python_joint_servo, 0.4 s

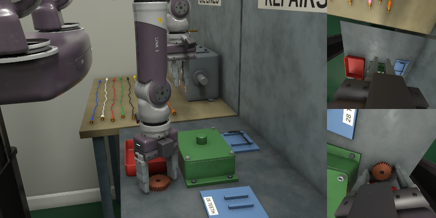R joints -28 34 73 75 0 -2 88, 283 -69 17, -1 -1 -100, -86 -51 1, 74. L joints 6 39 14 116 1 11 83, 396 223 172, 0 0 -100, 100 1 0, 22. Torso joints 889. Base. Camera 239 -709 428, 10 93 -34, 99 -12 -6
right.servo_j([-0.492, 0.597, 1.283, 1.300, -0.004, -0.029, 1.530])
right.gripper.move(0.074)
left.servo_j([0.103, 0.676, 0.245, 2.020, 0.023, 0.195, 1.457])
left.gripper.move(0.022)
torso.move(0.889)
base.move(0.000, 0.000, 0.000)

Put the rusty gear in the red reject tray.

right.servo_j([-0.493, 0.626, 1.256, 1.312, -0.004, -0.044, 1.531])
left.servo_j([0.104, 0.679, 0.246, 2.019, 0.023, 0.193, 1.456])
torso.move(0.890)
